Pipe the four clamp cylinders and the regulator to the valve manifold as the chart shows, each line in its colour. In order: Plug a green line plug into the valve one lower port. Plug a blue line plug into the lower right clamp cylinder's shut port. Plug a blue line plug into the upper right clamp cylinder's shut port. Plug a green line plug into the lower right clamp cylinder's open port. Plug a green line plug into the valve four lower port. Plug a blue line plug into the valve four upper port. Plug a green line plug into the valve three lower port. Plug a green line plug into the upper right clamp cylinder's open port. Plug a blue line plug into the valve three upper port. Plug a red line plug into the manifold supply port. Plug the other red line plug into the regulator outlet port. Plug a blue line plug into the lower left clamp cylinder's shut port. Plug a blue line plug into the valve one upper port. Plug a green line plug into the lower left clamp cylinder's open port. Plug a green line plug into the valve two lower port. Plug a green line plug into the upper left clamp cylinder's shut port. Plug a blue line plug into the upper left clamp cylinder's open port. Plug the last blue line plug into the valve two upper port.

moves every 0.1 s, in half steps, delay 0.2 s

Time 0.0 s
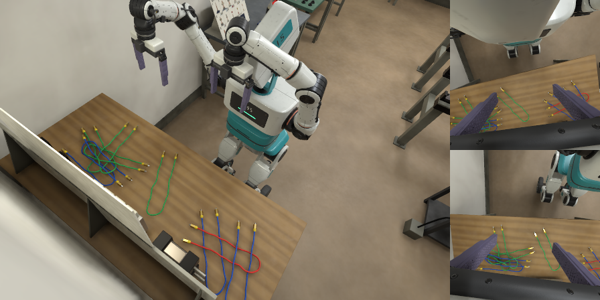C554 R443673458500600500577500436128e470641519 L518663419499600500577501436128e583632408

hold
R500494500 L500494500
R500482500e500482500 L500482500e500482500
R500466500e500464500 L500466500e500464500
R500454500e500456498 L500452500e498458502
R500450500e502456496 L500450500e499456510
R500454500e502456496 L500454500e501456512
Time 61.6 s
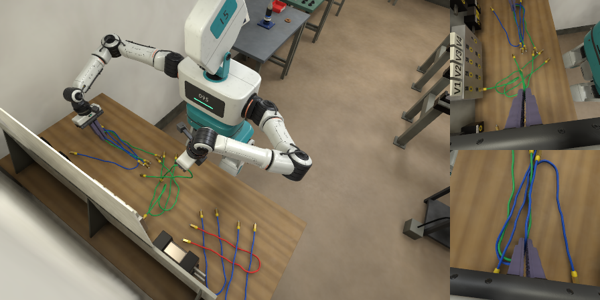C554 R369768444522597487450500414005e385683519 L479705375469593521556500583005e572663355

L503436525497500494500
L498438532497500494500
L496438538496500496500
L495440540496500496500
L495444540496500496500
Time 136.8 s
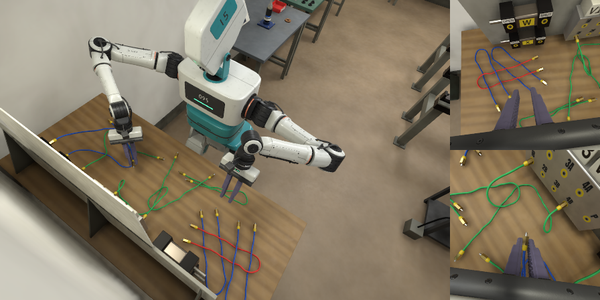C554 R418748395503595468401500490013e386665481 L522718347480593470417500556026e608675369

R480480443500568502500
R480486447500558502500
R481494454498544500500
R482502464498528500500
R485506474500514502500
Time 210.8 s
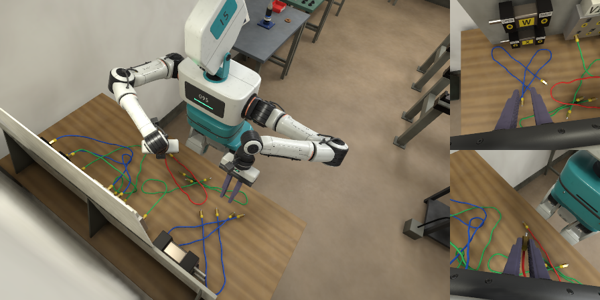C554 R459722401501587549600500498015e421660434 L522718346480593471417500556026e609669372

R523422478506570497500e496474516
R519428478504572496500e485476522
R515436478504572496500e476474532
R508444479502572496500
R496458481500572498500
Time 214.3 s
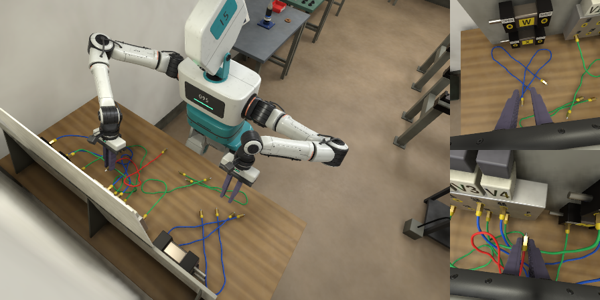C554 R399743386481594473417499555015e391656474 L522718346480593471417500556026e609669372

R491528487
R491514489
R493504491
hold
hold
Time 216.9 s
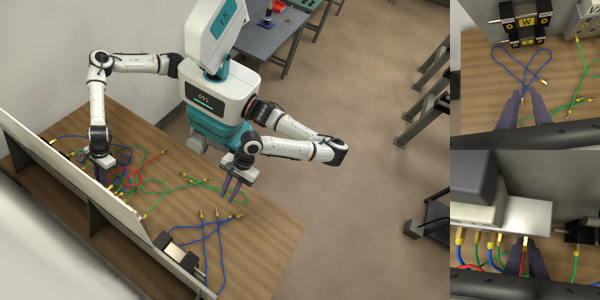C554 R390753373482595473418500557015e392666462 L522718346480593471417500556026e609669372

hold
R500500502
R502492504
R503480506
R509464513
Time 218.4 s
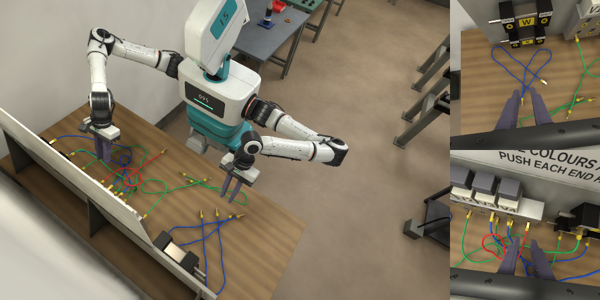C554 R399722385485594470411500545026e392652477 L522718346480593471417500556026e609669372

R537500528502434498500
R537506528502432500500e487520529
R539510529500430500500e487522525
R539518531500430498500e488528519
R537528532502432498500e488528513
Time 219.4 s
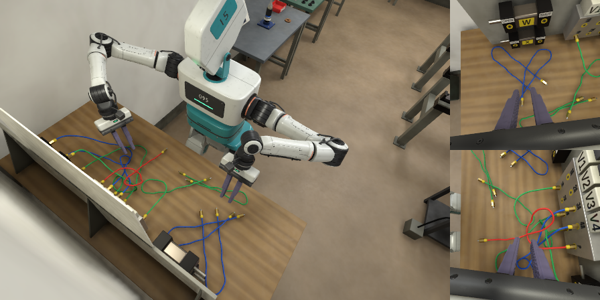C554 R420729403523595477431500428026e385665491 L522718347480593471417500556026e609669372

R534542536502430500500e498514480
R534542536500430500500e501510476
R532542536500432500500
R532542536500432500500
R530540536500430500500
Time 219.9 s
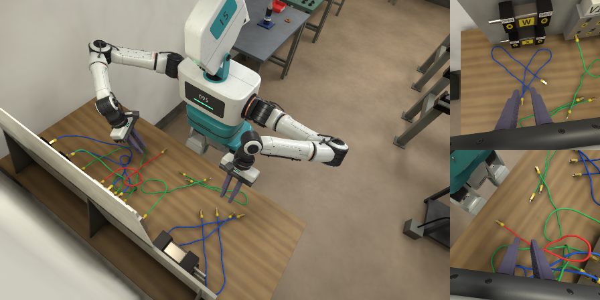C554 R429741413532595497491500400026e384671486 L522718346480593471417500556026e609669372

R530540536500430500500
R530542536500432500500
R526542533500434500500e506510466
R524542533500438500500
R519538524500450500500
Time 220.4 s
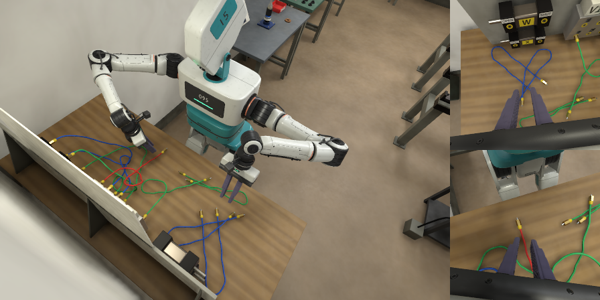C554 R438753422527595517554500416026e384676477 L522718346480593471417500556026e609669372

R514534520500462500500
R509526511500478500500
R506518505500490500500
R502508500
hold
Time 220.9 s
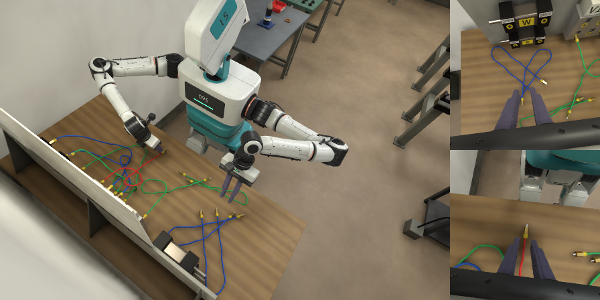C554 R442762428519595526581500441026e386680469 L522718346480593471417500556026e609669372

hold
R503508506
R511518513
R516530522
R519538524500502500500
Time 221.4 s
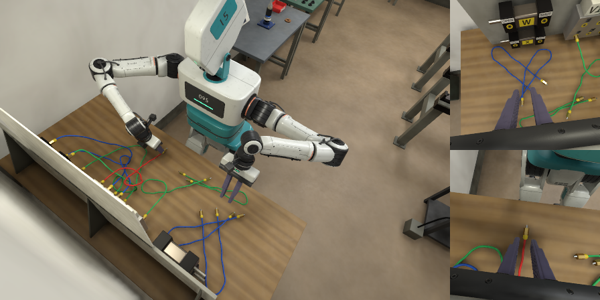C554 R443764429519595526581500441026e386681470 L522718346480593471417500556026e609669372

R512536517
R505530509e500510498
R502522502e500502496
R502514500
R500508500
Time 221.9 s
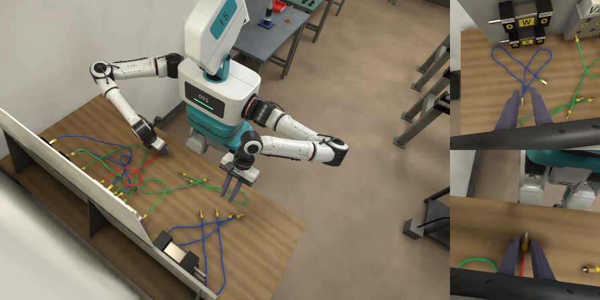C554 R446773433519595526581500441026e386685469 L522718346480593471417500556026e609669372

hold
R500500498500500500474
hold
hold
hold
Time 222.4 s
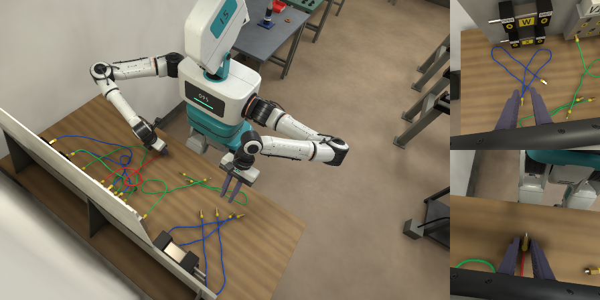C554 R446774433519595526581500441026e386685469 L522718347480593471417500556026e609669372

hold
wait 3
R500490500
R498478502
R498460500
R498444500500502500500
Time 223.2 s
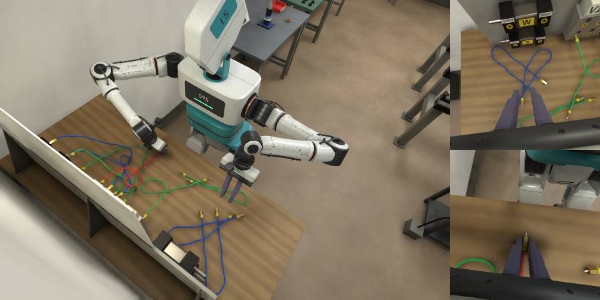C554 R446772433519595526581500441015e386684470 L522718346480593471417500556026e609669372

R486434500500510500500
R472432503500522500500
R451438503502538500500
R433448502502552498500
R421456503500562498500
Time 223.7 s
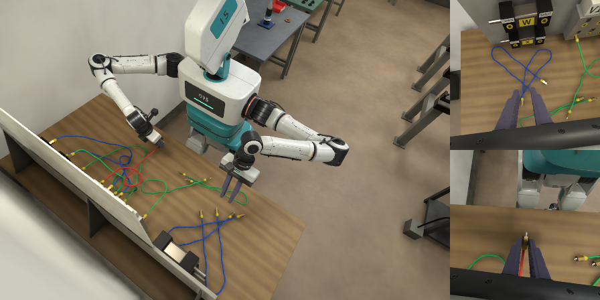C554 R441756433522595522573499431010e383677481 L522718346480593471417500556026e609669372

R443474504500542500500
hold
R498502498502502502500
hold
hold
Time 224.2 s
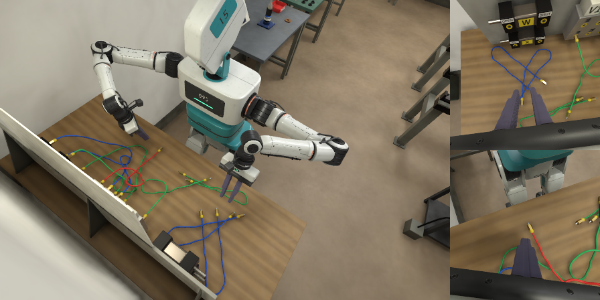C554 R428748434530595513545499411000e382677495 L522718347480593471417500556026e609669372

R504504498500494500500
R508510497500484500500
R517518494500472500500
R523526491500462500500
R528534487500454500500
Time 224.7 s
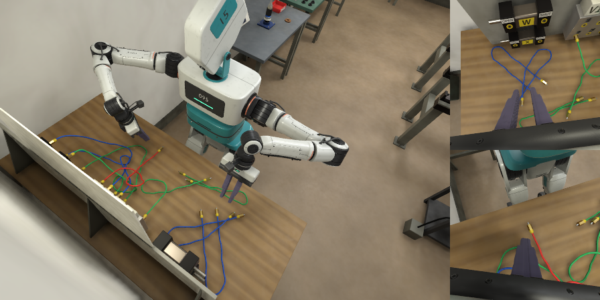C554 R429750433528595516552499414000e382677490 L522718346480593471417500556026e609668372

R528538487500450500526
R523538489500456502500
R517534492498466502500e511508455
R511524495498480500500e507506475
R504516496498492500500e503504490
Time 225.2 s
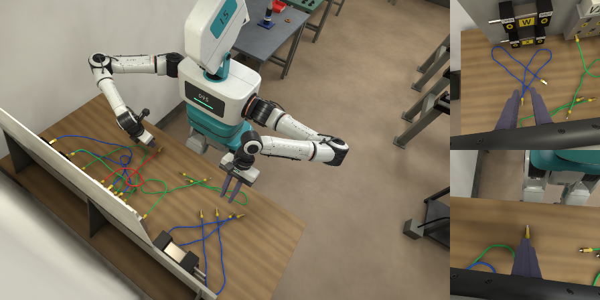C554 R436760430518595527582500443000e385681473 L522718346480593471417500556026e609668372

R502508498500498500500
hold
hold
hold
hold
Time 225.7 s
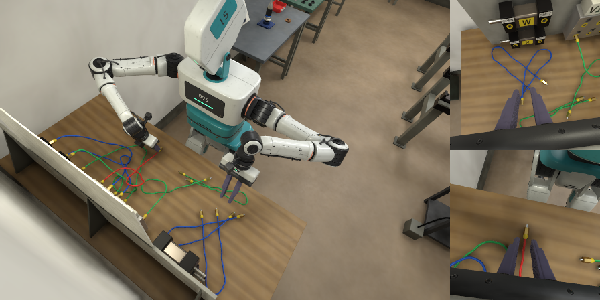C554 R437762430516595527586500448026e385681472 L522718346480593471417500556026e609669372

hold
R503508506
R508518515
R514530522
R517538524
R512536517
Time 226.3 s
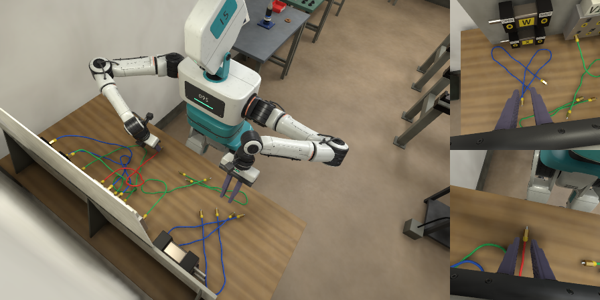C554 R439765432516595527586500448026e385682472 L522718346480593471417500556026e609669372

R505530511
R502522504
R500514500
hold
hold
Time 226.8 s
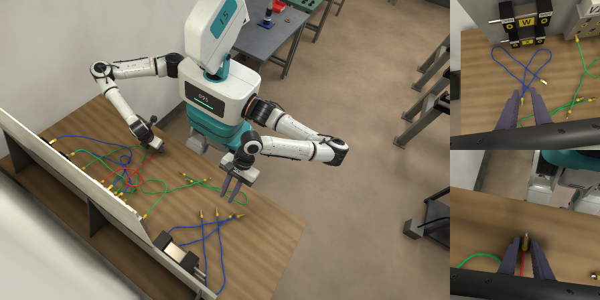C554 R441773435517595527586500448026e385687472 L522718346480593471417500556026e609669372

R500500500498500500474
hold
hold
hold
hold
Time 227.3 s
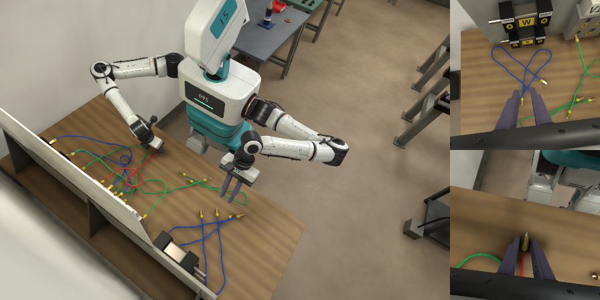C554 R441774435517595527586500448018e385687473 L522718347480593471417500556026e609669372

hold
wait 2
R500490500
R500478500
R498458500
R496442500502504500500e499468508
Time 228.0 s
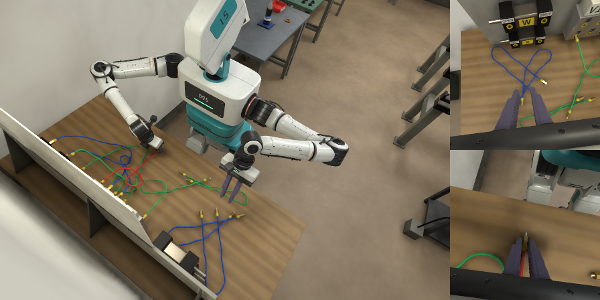C554 R441771435517595526585500448015e384686473 L522718346480593471417500556026e609669372

R486434500502512500500e495464524
R472432501500524500500e491470547
R451438503500540500500e488480569
R435448503502554500500e488486583
R423458503502564498500e494492588
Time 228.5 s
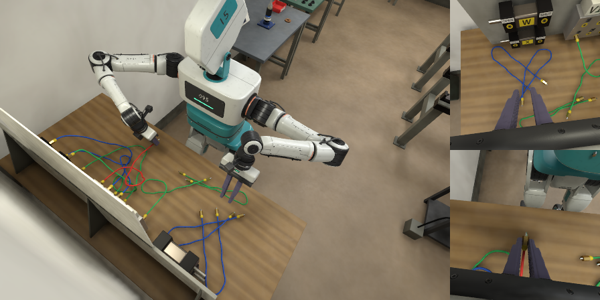C554 R434754435521595523574500433015e383678484 L522718346480593471417500556026e609668372

R415462502502570500500e498500588
R411462502500572500500e505498581
R411462500500570500500e508498573
R411462500502570500500
R409462502502572502500
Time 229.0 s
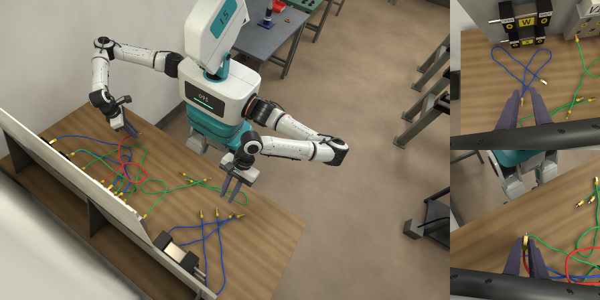C554 R411743436532595505517499401015e383677507 L522718347480593471417500556026e609669372

R407460501500572502500
R407460501500572500500
R405462499500572500500
R405460499500572502500
R405460501502572502500
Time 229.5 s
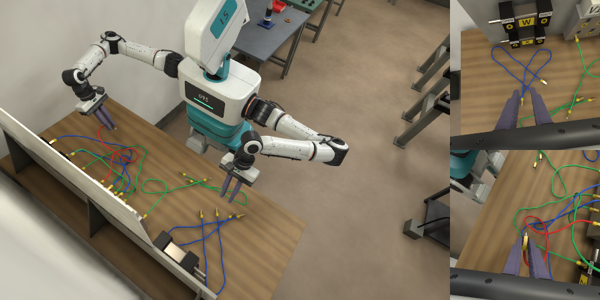C554 R385732436529594483450500413015e385679519 L522718346480593471417500556026e609669372

R403460503502572502500
R403462503500572502500
R403464503500572502500e502486500
R401468505500572502500
R401474507500572502500
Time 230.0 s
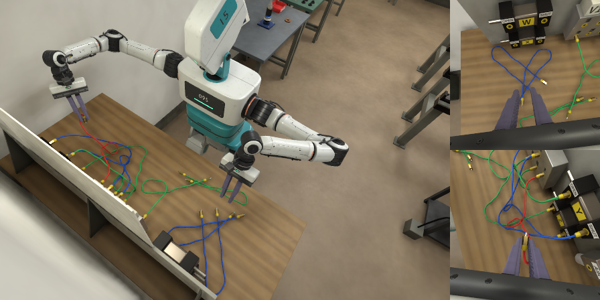C554 R361722436514594470409501459015e386678521 L522718346480593471417500556026e609669372

R403486507500572502500
R403494507500572502500
R409502508502568502500
R417512507500560502500
R435532507500546502500
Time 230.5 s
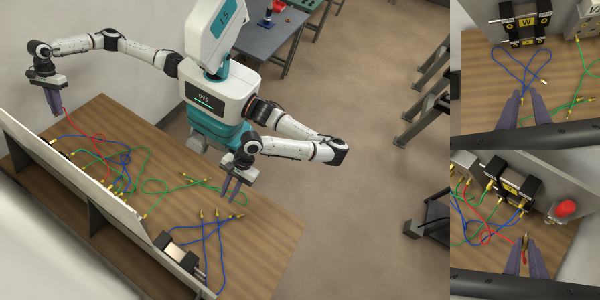C554 R332718438490595469405501532015e385674515 L522718347480593471417500556026e609669372

R455552505502532502500
R476570499502516502500e500512502
R490580497500506502500e499512506
R495576493e500516504
R493564491
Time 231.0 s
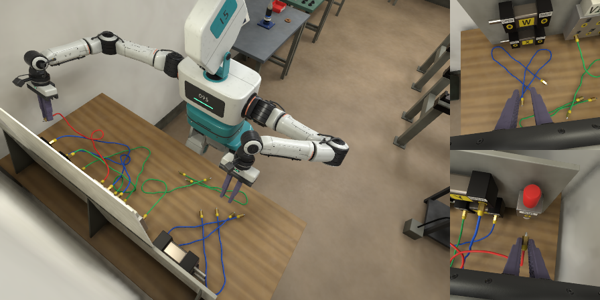C554 R321731439482595473417500556015e384676512 L522718346480593471417500556026e609668372

R491546487
R490528485
R491512487
R495504493
R496500496
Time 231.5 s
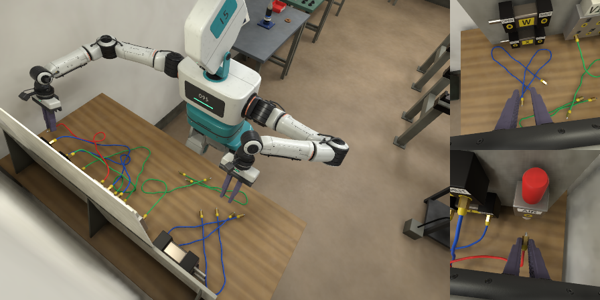C554 R319744435482594473417500556015e383679509 L522718346480593471417500556026e609668372

hold
hold
hold
R495500491
R490500483
R485500474502500500500
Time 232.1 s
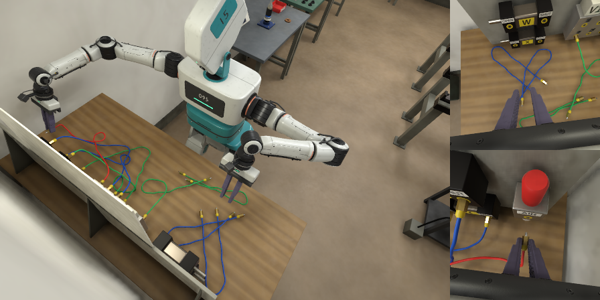C554 R319744435482594473417500556015e382679508 L522718346480593471417500556026e609668372

R481500472502502500500
R483500474
R485500476
R484498480
R486496480
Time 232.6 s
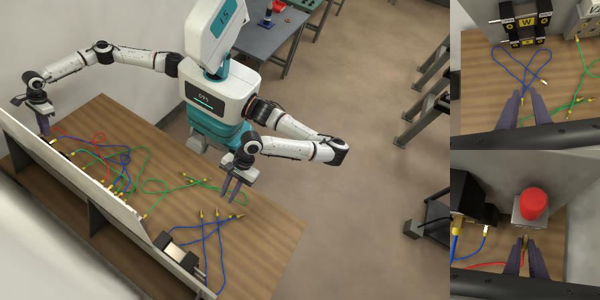C554 R314744428482595474418500557015e382679496 L522718346480593471417500556026e609668372

R486496480
R486496480
hold
hold
R494498495
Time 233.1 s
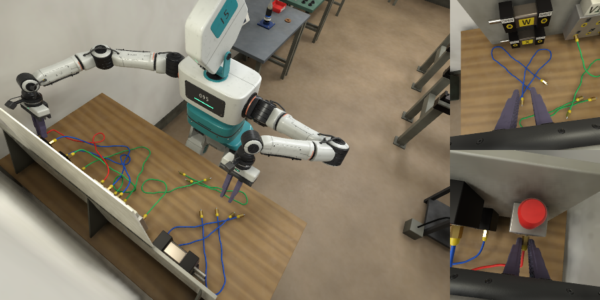C554 R313744425483595475418500557015e382679490 L522718347480593471417500556026e609668372

R498500500
R500500500
hold
hold
R500500500500500500511 L500504500500508500500
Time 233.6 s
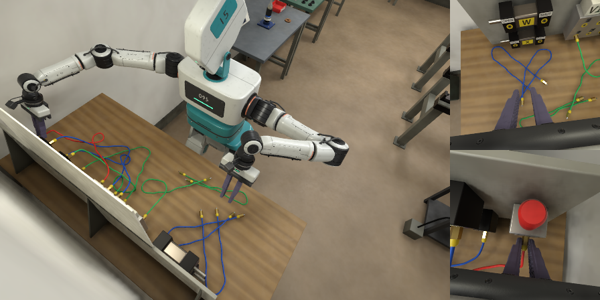C554 R313744425482595474418500557015e382679492 L522718347480593471417500556026e609668372

R500498500 L500508500500518500500
R504490504 L498514500500530500500
R507478509 L498520500500544500500
R514458520 L500524502502556500500
R517444526 L500528504502564498500
